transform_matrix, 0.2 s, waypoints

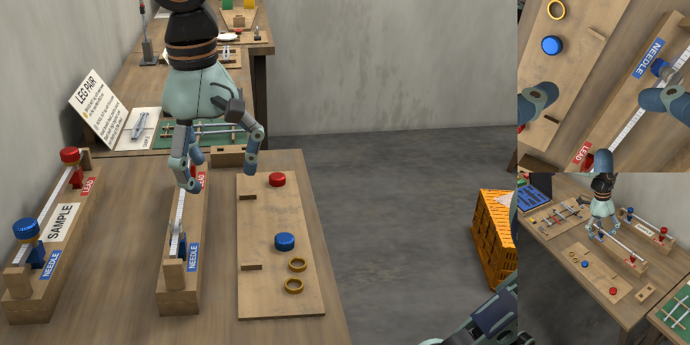R 538 -92 144, -6 1 -100, 98 -21 -6, 70, tips 0 -50 146, 35 20 143, -33 19 140. Camera 617 491 477, -21 -84 -50, -97 26 -3
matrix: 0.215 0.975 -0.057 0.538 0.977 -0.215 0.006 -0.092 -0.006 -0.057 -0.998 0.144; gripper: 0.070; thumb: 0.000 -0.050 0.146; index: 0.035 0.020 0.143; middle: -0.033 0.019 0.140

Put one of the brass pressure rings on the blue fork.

matrix: 0.214 0.976 -0.045 0.528 0.977 -0.213 0.011 -0.079 0.001 -0.047 -0.999 0.145; gripper: 0.058; thumb: 0.000 -0.038 0.140; index: 0.031 0.017 0.137; middle: -0.029 0.017 0.134
